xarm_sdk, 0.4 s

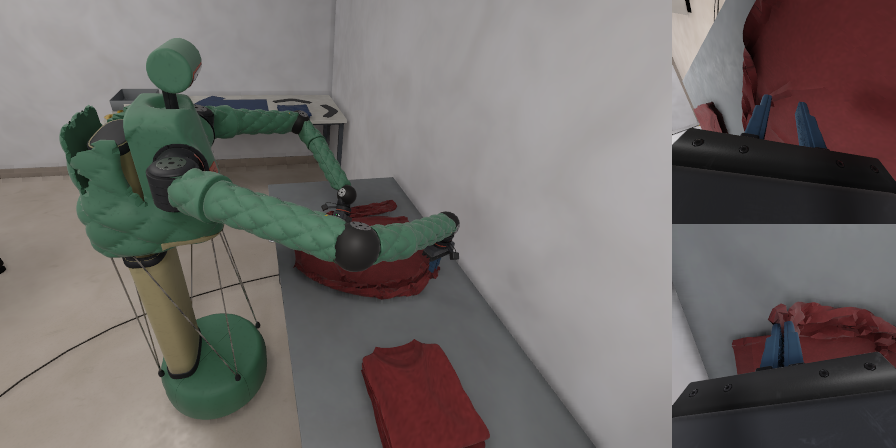R 929 -315 945, 0 0 -100, -95 -32 0, 3. L 616 -29 890, -32 -58 -75, 45 60 -66, 33. Base. Camera 317 -1151 1814, 21 79 -58, 98 -21 5
right.set_servo_cartesian([928.9, -314.6, 945.3, -179.8, 0.1, -71.1])
right.set_gripper_position(27)
left.set_servo_cartesian([615.7, -29.1, 890.2, -138.6, 3.6, 146.8])
left.set_gripper_position(252)
base.move(0.0, 0.0, 0.0)

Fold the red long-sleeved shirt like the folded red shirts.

right.set_servo_cartesian([929.1, -314.8, 945.7, -179.8, 0.1, -71.2])
right.set_gripper_position(23)
left.set_servo_cartesian([554.6, -98.4, 868.8, -131.0, 0.5, 153.3])
left.set_gripper_position(220)
base.move(0.1, 0.0, 0.0)
